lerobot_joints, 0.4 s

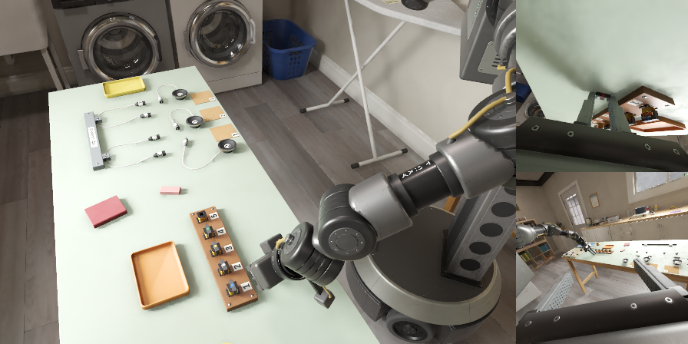R joints 40 43 -21 131 -53 11 -99, 439 -97 315, 15 98 -14, 99 -15 -3, 110. L joints 78 89 -115 74 -24 31 58, 415 684 16, 49 -30 -82, 52 85 0, 24. Torso joints 718. Camera 258 1101 654, 28 -70 -66, -93 -37 0
{"right_j1.pos": 39.8, "right_j2.pos": 43.4, "right_j3.pos": -20.9, "right_j4.pos": 131.2, "right_j5.pos": -53.0, "right_j6.pos": 10.5, "right_j7.pos": -98.7, "right_grip.pos": 100, "left_j1.pos": 78.2, "left_j2.pos": 88.5, "left_j3.pos": -115.2, "left_j4.pos": 73.7, "left_j5.pos": -24.5, "left_j6.pos": 31.5, "left_j7.pos": 57.6, "left_grip.pos": 22, "t1.pos": 718.0}

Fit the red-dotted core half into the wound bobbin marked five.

{"right_j1.pos": 39.8, "right_j2.pos": 43.5, "right_j3.pos": -20.9, "right_j4.pos": 131.3, "right_j5.pos": -52.9, "right_j6.pos": 10.6, "right_j7.pos": -98.7, "right_grip.pos": 100, "left_j1.pos": 79.9, "left_j2.pos": 89.4, "left_j3.pos": -113.7, "left_j4.pos": 75.0, "left_j5.pos": -28.3, "left_j6.pos": 30.1, "left_j7.pos": 55.0, "left_grip.pos": 0, "t1.pos": 718.0}
